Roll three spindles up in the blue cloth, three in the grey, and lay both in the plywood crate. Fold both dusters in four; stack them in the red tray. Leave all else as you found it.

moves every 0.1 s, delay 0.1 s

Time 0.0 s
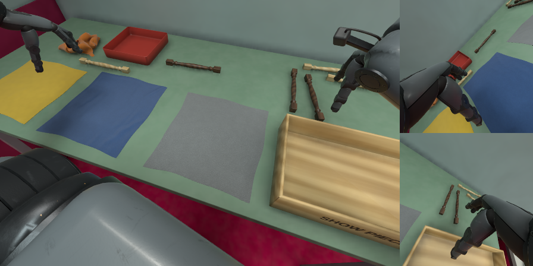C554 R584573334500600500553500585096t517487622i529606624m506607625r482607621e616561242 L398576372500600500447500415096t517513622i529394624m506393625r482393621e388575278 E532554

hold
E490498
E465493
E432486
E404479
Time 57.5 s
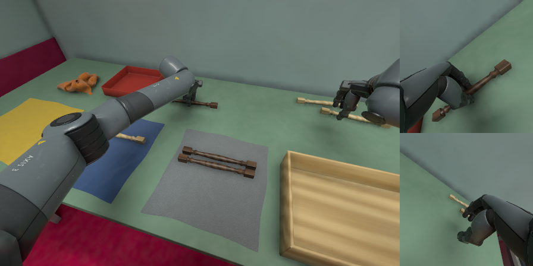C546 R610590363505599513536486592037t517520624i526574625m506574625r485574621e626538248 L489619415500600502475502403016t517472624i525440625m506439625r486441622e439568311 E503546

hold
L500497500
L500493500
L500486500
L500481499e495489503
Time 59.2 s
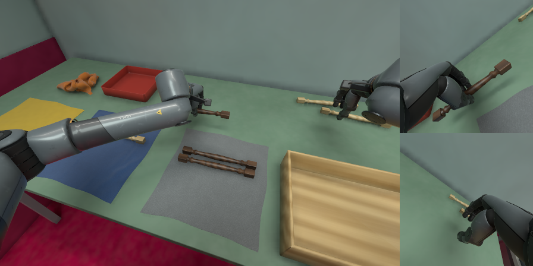C546 R610590363505599512535487593037t517520624i526574625m506574625r485574621e626538247 L497604379505598519472520406016t517472624i525440625m506439625r486441622e409571300 E503546

L511500453506501498500e489510488
L510500453506501499500e492509490
L510501453505501499500e494511491
L511501453505502499500e497514491
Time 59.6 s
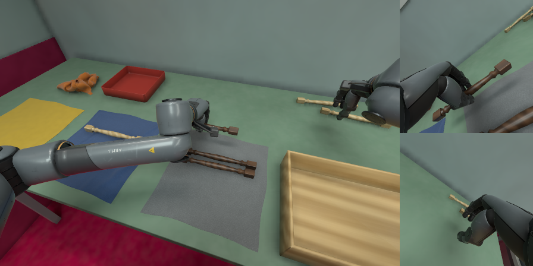C546 R610590363505599513536486592037t517520624i526574625m506574625r485574621e626538248 L502604358508595529471530409016t517472624i525440625m506439625r486441622e404576294 E503546

L511500454506502499500e500514492
L511501454506501499500e503515494
L510502457506501498500e505515495
L509504462505501499500e506515496
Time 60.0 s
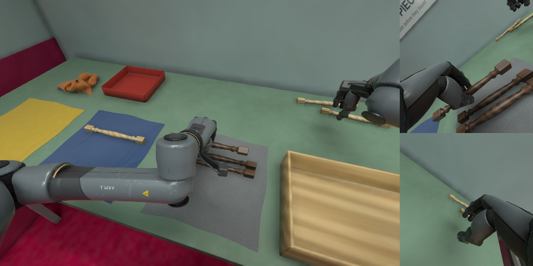C546 R610590363505599513536487592037t517520624i526574625m506574625r485574621e626538248 L507604338511592537470539413016t517472624i525440625m506439625r486441622e404582291 E503546

L507508470503501499500e507513496
L505512479502501499500
L503516488
L502518495
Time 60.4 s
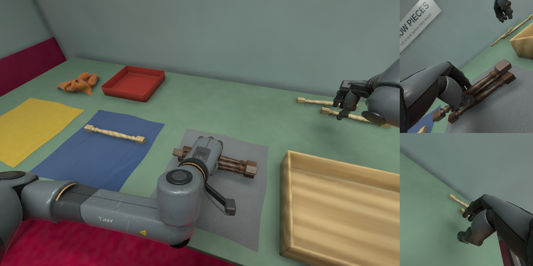C546 R610590363505599512536487593037t517520624i526574625m506574625r485574621e626538248 L510607325514589543470545416016t517472624i525440625m506439625r486441622e406588289 E503546

L501517499
L500515500
L500511500
L500507500
